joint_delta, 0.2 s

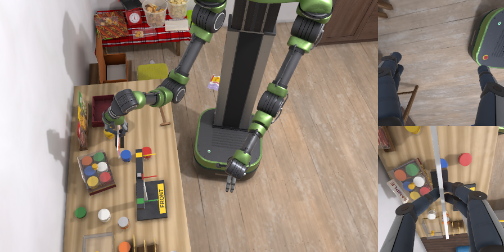R joints 30 39 93 -29 -102 -145, 572 -559 284, -1 1 -100, -21 98 1, 1, tips 0 -8 145, 12 10 147, -12 10 146. L joints -23 42 36 16 -114 25, 567 -19 -14, 0 0 -100, -100 0 0, 126, tips 0 75 145, 12 -74 147, -12 -74 147. Torso joints 595. Base. Camera 1348 -169 1561, -56 -5 -83, -13 99 3

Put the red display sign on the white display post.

R456591416477477525499t500514493i500488495m500489495 L500499501500499500500 B500500500
